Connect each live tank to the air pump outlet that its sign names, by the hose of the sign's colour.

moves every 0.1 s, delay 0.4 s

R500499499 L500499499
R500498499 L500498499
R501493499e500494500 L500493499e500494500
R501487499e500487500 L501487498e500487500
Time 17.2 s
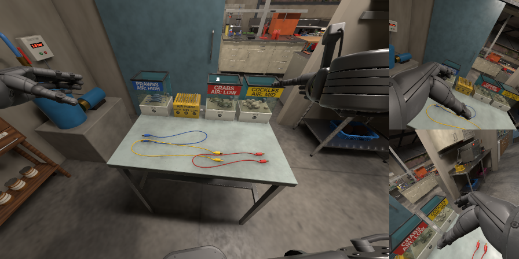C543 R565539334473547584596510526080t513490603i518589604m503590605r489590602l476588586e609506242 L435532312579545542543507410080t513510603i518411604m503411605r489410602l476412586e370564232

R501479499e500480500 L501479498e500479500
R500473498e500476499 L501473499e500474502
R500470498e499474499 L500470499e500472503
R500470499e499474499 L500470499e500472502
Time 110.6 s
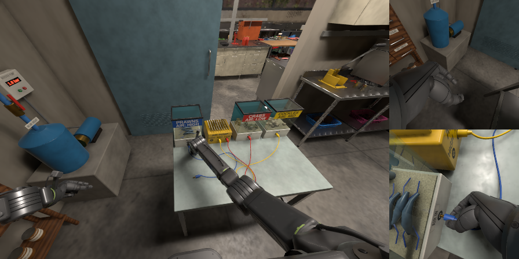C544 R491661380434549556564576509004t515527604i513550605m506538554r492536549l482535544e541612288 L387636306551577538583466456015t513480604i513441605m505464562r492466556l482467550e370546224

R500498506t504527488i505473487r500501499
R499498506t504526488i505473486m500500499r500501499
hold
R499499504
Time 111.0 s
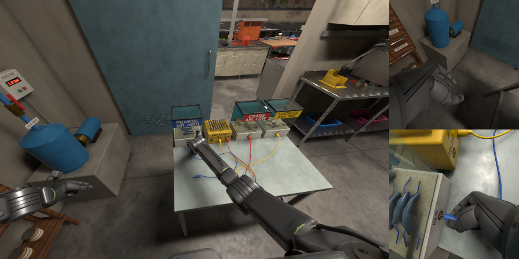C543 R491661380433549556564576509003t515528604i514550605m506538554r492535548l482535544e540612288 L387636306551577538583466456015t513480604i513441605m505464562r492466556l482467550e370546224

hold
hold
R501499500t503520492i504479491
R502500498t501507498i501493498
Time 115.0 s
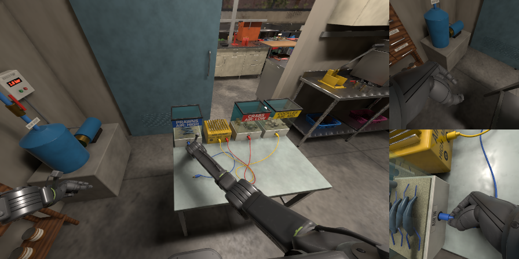C543 R490662381441542569564576508000t511532604i513548607m505537555r492535549l482534544e539614287 L387636306551577538583466456015t513480604i513441605m505464562r492466556l482467550e370546225

R503498497t502499500i501498499m500499503r500500502l500500501
R506494492501498500500t502491500i500507499m500500504r500499505l501498503
R509489487501495499500t501489500i499510499m500501504
R511486483500490497500t500490500i499510499m500501503r500499504l500499503
R511486481500484496500t500495500i499506500
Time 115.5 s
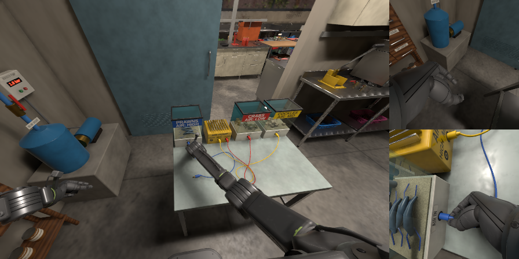C543 R490662380441542569564576508000t512531604i513548606m505537557r492535550l482534545e540615286 L387636306551577538583466456015t513480604i513441605m505464562r492466556l482467550e370546224

R510488482500480495500i500502500
R509491483500478494500m500499501l500500501e531500499
R508492483501478493500i500499500e531498500
R507493482501478493500
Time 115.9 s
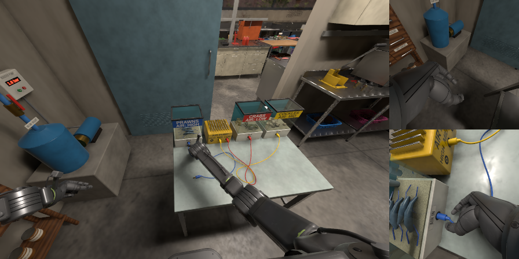C544 R493658374436544563565575515015t512520604i512559605m505538561r492533555l482533549e548618281 L387636306551577538583466456015t513480604i513441605m505464562r492466556l482467550e370546224

R507495481502478493500
R508496481502478492500
R507497481503478492500
R507497481503478492500
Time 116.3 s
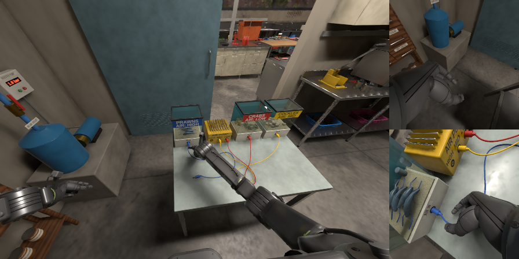C544 R495655368425549545565569532015t513520604i513558605m505537562r492533556l482533550e558618280 L387636306551577538583466456015t513480604i513441605m505464562r492466556l482467550e370546223

R506497481504478492500
R507497481505479492500
R507498481506479493500
R507498481506479493500e523491501
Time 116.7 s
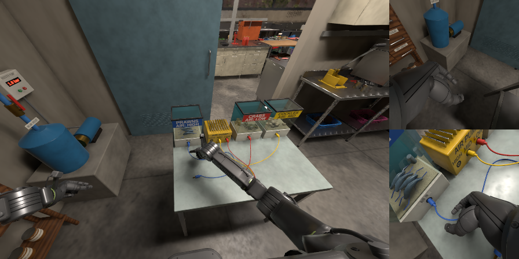C544 R497654361421556526560561551015t513520604i513558605m505537562r492533556l482533550e567617280 L387636306551577538583466456015t513480604i513441605m505464562r492466556l482467550e370546224

R506499481507479493500
R506498481507479493500
R506499481508480493500
R506499481509480493500
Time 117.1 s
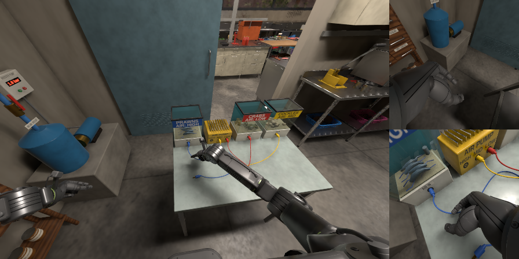C544 R499654354422562510550552569015t513520604i513558605m505537562r492533556l482533550e575615279 L387636306551577538583466456015t513480604i513441605m505464562r492466556l482467550e370546224

R506500481510480494500
R505500480510480494500
R506500480510480495500
R505501480511480495500
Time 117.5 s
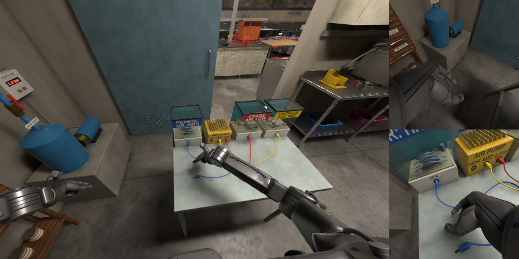C544 R501654347427569498535540585015t513520604i513558605m505537562r492533556l482533550e582612278 L387636306551577538583466456015t513480604i513441605m505464562r492466556l482467550e370546224

R506502481512481496500
R505503481513481497500
R505504481513481498500
R505506481513481498500
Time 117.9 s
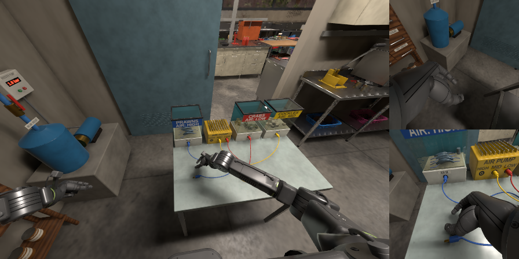C544 R503654340434575490515527595015t513520604i513558605m505537562r492533556l482533550e589609276 L387636306551577538583466456015t513480604i513441605m505464562r492466556l482467550e370546224

R505507482513482499500
R505509484513483499500
R504511489511486500500
R503512493508489500500
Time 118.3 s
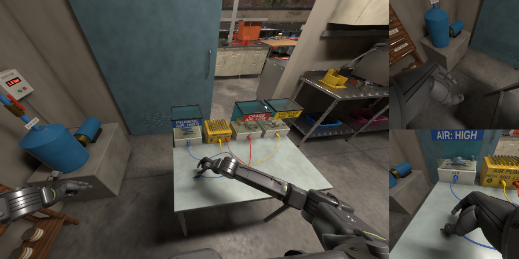C543 R505656334440579487493511599015t513520604i513558605m505537562r492533556l482533550e594607273 L387636306551577538583466456015t513480604i513441605m505464562r492466556l482467550e370546224

R502509496505494501500
hold
hold
R501499499500500500500
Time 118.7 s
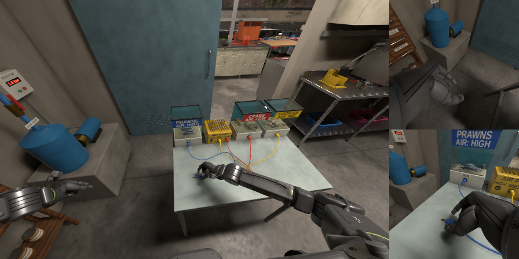C543 R506660330443581488476497597015t513520604i513558605m505537562r492533556l482533550e597605272 L387636306551577538583466456015t513480604i513441605m505464562r492466556l482467550e370546224

hold
R500500501
R498504505
R496510510500499500500
R496515511
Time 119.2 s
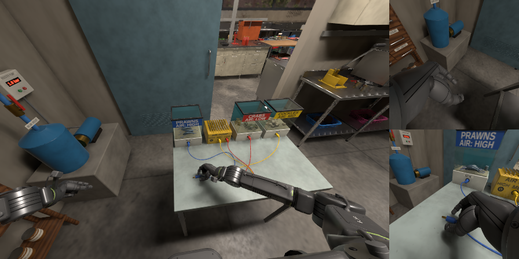C543 R506661329443581488473495596015t513520604i513558605m505537562r492533556l482533550e597605272 L387636306551577538583466456015t513480604i513441605m505464562r492466556l482467550e370546224

R497518509
R499517505500499500500
R500514501
hold
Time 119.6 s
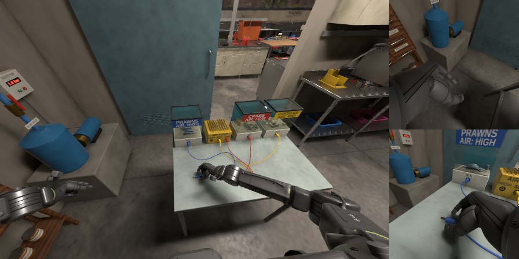C543 R505664332443581487473495596015t513520604i513558605m505537562r492533556l482533550e595606274 L387636306551577538583466456015t513480604i513441605m505464562r492466556l482467550e370546224

R501503499
hold
hold
Rt498501501i500497500
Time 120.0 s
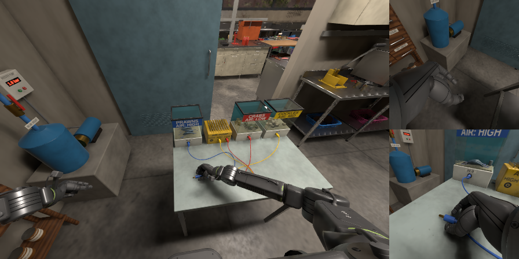C543 R504669333443581487472495596015t513520604i513558605m505537562r492533556l482533550e592607276 L387636306551577538583466456015t513480604i513441605m505464562r492466556l482467550e370546224

Rt498504500i500495500
Ri500495500
Rt498505500i500495500
Ri500495500
Rt498504500i501495500
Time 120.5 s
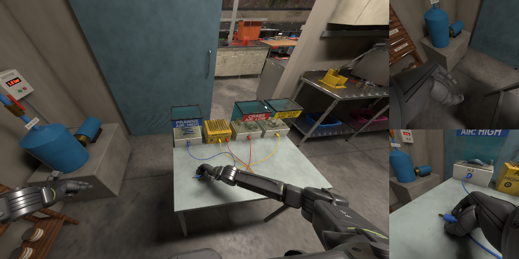C543 R504669334443581487472496596012t514521605i513556605m505537562r492533556l482533550e592607276 L387636306551577538583466456015t513480604i513441605m505464562r492466556l482467550e370546224

Rt498505500i501494500
Rt498503500i500498500
Rt499507498i501494498r500501499
Rt499513495i502488495m500500497r500500498l501500498
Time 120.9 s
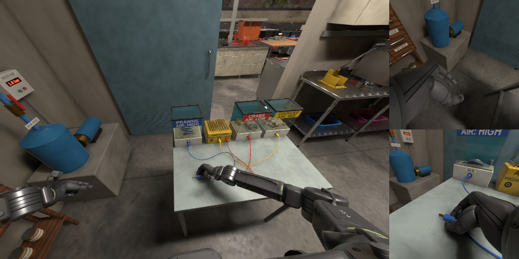C543 R504669334443581487472496596007t515524605i513550606m505537562r492533556l482533550e592607276 L387636306551577538583466456015t513480604i513441605m505464562r492466556l482467550e370546224

R501500499t499517494i502485494r500500497
R501493500499502499500i502486494
R502486500498503499500i503485494m500500497r500500498l501500498e504496500
R503481502496508499500t500512497i502490496r500500498e504498497
R504479504495512499500t501508498i501493498m500500497r500500498l500500498
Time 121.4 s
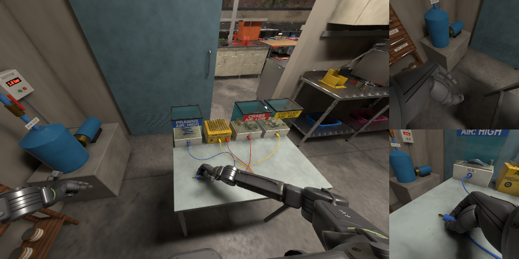C543 R504669333443581487472496596004t515525605i513548605m505537560r492534554l482533549e592607276 L387636306551577538583466456015t513480604i513441605m505464562r492466556l482467550e370546224

R506479507493517499500m500500497r500500498l500500498
R508479510492519500500t502509498
R510481513491521500500r499501499l500501499
R511483515491521501500t501508498r499501499
